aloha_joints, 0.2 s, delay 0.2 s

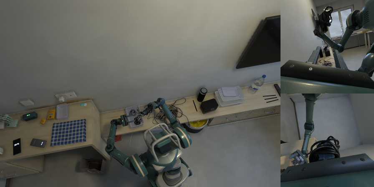R joints 33 14 -4 109 115 -80 -135, 406 -61 459, -15 97 17, -5 -18 98, 0. L joints 66 27 -87 58 3 86 44, 482 27 298, -39 -88 26, -87 25 -43, 45. Torso joints 155. Base. Camera -224 236 1998, 46 -21 -86, -51 -86 -7
[1.160, 0.465, -1.513, 1.013, 0.053, 1.498, 0.770, 0.41, 0.574, 0.241, -0.068, 1.895, 2.006, -1.399, -2.360, 0.00, 0.155, 0.000, 0.000, 0.000]

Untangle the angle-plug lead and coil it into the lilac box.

[1.110, 0.471, -1.586, 1.093, 0.210, 1.403, 1.058, 0.41, 0.637, 0.238, -0.054, 1.888, 2.074, -1.425, -2.305, 0.00, 0.154, 0.000, 0.000, 0.000]
